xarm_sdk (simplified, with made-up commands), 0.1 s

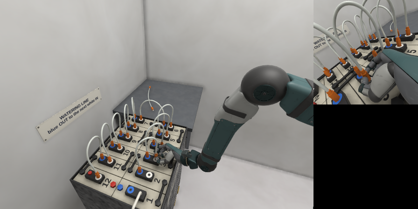R 608 310 898, 38 84 -39, 90 -43 -5, 1, tips 16 35 106, 19 56 110, 6 45 62. Base. Camera 229 551 1479, 70 -47 -54, -57 -82 -1
arm.set_servo_cartesian([608.2, 310.2, 898.2, -172.5, -67.1, 57.8])
arm.set_gripper_position(10)
arm.move_thumb(15.7, 34.5, 105.9)
arm.move_index(18.7, 56.2, 109.7)
arm.move_middle(6.2, 45.2, 62.2)
base.move(0.0, 0.0, 0.0)

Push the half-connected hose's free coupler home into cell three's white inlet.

arm.set_servo_cartesian([606.8, 310.4, 889.6, -172.3, -66.9, 57.4])
arm.set_gripper_position(0)
arm.move_thumb(20.5, 54.5, 94.0)
arm.move_index(25.6, 28.3, 82.9)
arm.move_middle(6.3, 45.3, 62.1)
base.move(0.3, 0.0, 0.0)
